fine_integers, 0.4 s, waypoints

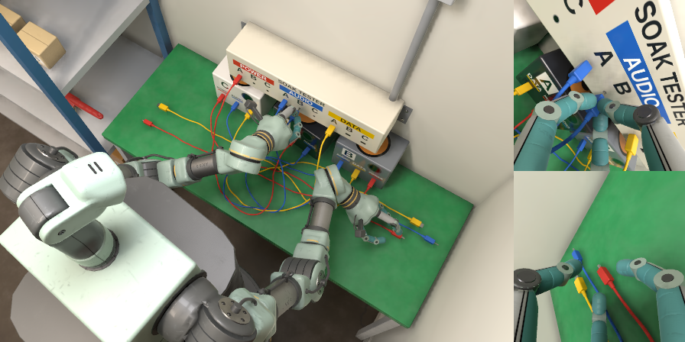R 538 -338 46, 15 -81 -57, -11 56 -82, 45, tips 0 -31 146, 26 15 147, -26 15 146. L 576 28 224, 86 6 -51, 50 4 86, 5, tips 0 6 145, 13 -5 146, -10 -4 147. Base. Camera 60 -323 1372, 27 26 -93, 63 -77 -3
53812,-33819,4633,-2534,26955,-14107,4475,0,-3076,14649,2602,1542,14692,-2618,1490,14640,57553,2771,22424,15363,16579,9472,476,0,616,14512,1329,-466,14619,-996,-443,14663,0,0,0

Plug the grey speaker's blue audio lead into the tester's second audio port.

53821,-33824,4632,-2536,26957,-14109,4484,0,-3133,14657,2572,1536,14686,-2650,1488,14636,58473,2882,22480,15360,16583,9479,1225,0,-538,13862,-1576,536,12616,1907,657,12462,-5,-4,-1
